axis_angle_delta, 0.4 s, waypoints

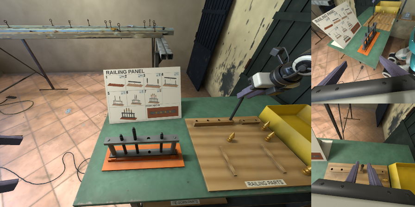R 609 -416 206, 57 -3 -82, -4 -100 0, 32. L 303 351 231, 43 -56 -71, -80 -61 0, 128. Base. Camera 156 -1 525, 78 -1 -63, -1 -100 0

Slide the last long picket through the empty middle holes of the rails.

right position: 0.9 0.0 -2.5; rotation: -0.51 -0.85 0.14 0.1
left position: 0.0 0.0 0.0
base: 0.0 0.0 0.0
